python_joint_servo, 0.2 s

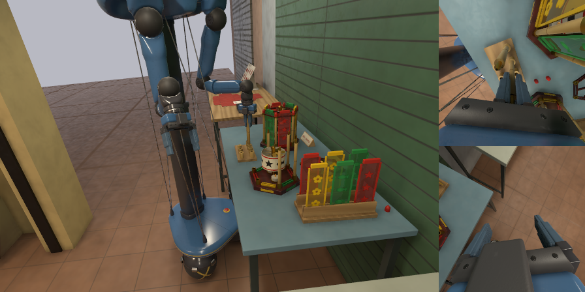R joints 31 -6 129 0 -92 -24, 424 -426 1097, 44 -27 -85, -18 -96 22, 94. L joints 1 -29 124 0 -94 -79, 256 219 940, 0 0 -100, 98 20 0, 13. Torso joints 845. Base. Camera 1017 -905 1447, -60 68 -42, 77 63 -9
right.servo_j([0.549, -0.098, 2.251, -0.001, -1.603, -0.424])
right.gripper.move(0.094)
left.servo_j([0.015, -0.510, 2.161, -0.003, -1.648, -1.384])
left.gripper.move(0.013)
torso.move(0.845)
base.move(0.000, 0.000, 0.000)

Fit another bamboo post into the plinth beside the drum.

left.servo_j([0.008, -0.509, 2.240, -0.003, -1.728, -1.382])
left.gripper.move(0.000)
